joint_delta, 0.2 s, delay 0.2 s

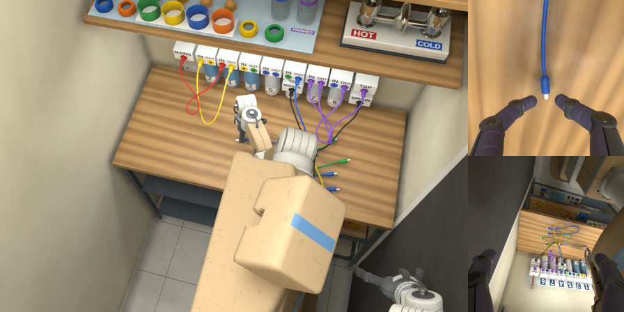R joints 119 11 -81 100 -66 33 4, 297 37 536, -10 47 -87, -98 -21 0, 126, tips 0 -74 146, 0 74 147. L joints -12 8 121 74 -4 -86 -15, -218 570 57, -11 -3 -99, 20 -98 0, 23, tips 0 20 146, 0 -20 147. Torso joints 752. Base. Camera 46 -233 1622, -16 41 -90, 97 24 -6

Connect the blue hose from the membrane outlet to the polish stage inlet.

Rt500500500 L492512488427513556512501t500500500i500500500 B500500500
